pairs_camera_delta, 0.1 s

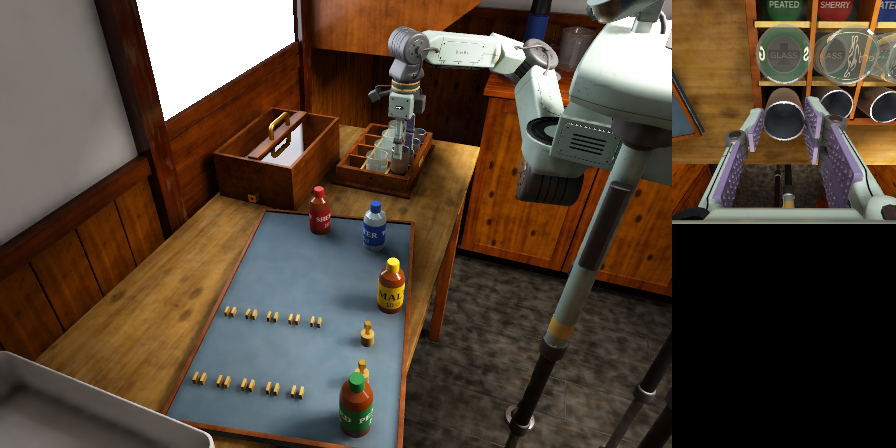R 160 -189 1179, 1 81 59, 37 -55 75, 42. Base. Camera 665, -1 -80 -59

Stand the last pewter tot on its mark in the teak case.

position x=+0 y=+9 z=+7 grip=-4 | base forward=+0 left=+0 turn_left=+0.0
